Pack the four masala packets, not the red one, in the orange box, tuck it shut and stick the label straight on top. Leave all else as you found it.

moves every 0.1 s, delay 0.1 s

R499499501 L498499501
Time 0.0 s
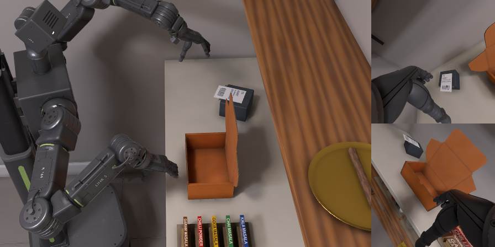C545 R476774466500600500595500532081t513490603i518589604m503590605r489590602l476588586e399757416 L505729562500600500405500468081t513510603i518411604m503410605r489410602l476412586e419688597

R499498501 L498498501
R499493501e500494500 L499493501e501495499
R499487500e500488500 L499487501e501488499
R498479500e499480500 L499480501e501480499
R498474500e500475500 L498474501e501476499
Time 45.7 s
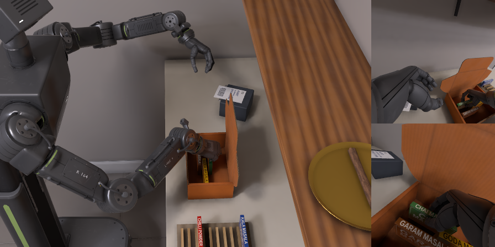C545 R519791504499594535600500503007t512528604i520549605m505548606r492536547l482535543e449748427 L511739557499569428400495496026t513480605i518441605m503442605r490441602l477439592e418732601

hold
hold
Rt500509497i499495498m500495498
Rt500503499i500498499m500498499
Rt500499500i500501500m500501500
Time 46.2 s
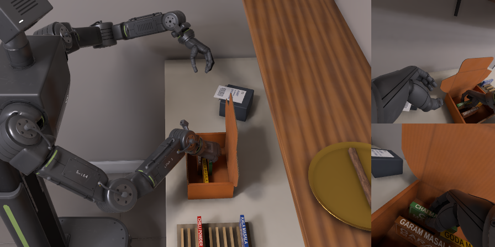C545 R519793504499594535600500503008t512528604i520548605m505548606r492536547l482535543e449748428 L511739557499569428400495496026t513480605i518441605m503442605r490441602l477439592e418732601

Rt500499500i500502500
Rt500499500i500502500m500502500
Rt500498500i500503500m500503500
Rt500495500i500506500m500507500r500499501l500500501
Rt500496500r500499504l501498502
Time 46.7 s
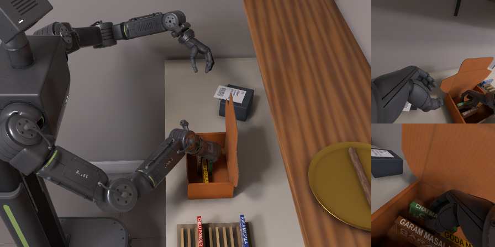C545 R519793504499594535600500503014t512525605i520552605m505552606r492536547l482535543e449748428 L511739557499569428400495496026t513480605i518441605m503442605r490441602l477439592e418732601

Rr500499503l500499504
Rm500501499r500499505l500499503
R499498499r500499504
R499494499r500499504l500500501e504496499
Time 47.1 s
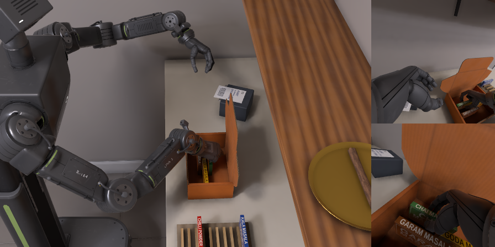C545 R519793504499594535600500503022t512522605i520556605m505557605r492534552l482533547e449748428 L511739557499569428400495496026t513480605i518441605m503442605r490441602l477439592e418732601

R499487499r500500502l500500501e505494497
R499472498l500500501e508490494
R499459494r500500501l500500501
R500458478l501500501
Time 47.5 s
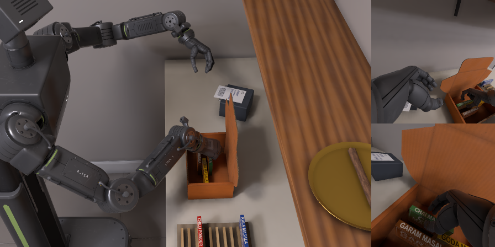C545 R519787504499594535600499503022t512522605i520556605m505557605r492534555l482533548e450747426 L511739557499569428400495496026t513480605i518441605m503442605r490441602l477439592e418732601

R500466461l501500501
R501479444499500500500l500500501
R502489436l500500501
R502496432l500500501e487491450
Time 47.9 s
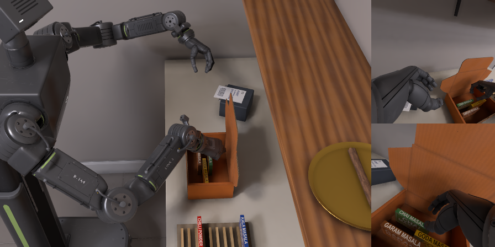C545 R519777491500594535600499503022t512522605i520556605m505557605r492534556l482533549e450743416 L511739557499569428400495496026t513480605i518441605m503442605r490441602l477439592e418732601

R502498432e485489451
R502498432e483487453
R502498432e482486456
R502498432
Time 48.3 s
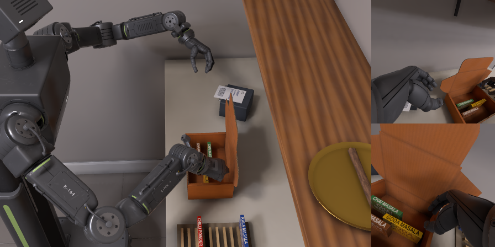C545 R521776469500594535600499503022t512522605i520556605m505557605r492534556l482533550e445740399 L511739557499569428400495496026t513480605i518441605m503442605r490441602l477439592e418732601

R503498432
R509499433
R517500436499500500500
R529502442
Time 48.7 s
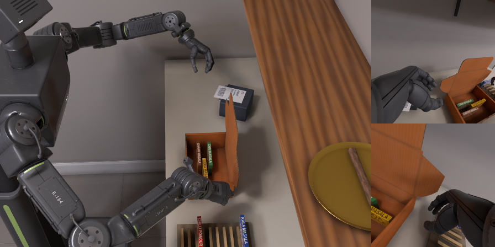C545 R523776446499594535600499503022t512522605i520556605m505557605r492534556l482533550e439735386 L511739556499569428400495496026t513480605i518441605m503442605r490441602l477439592e418732601

R540503450
R544506458
R542511467
R528515479
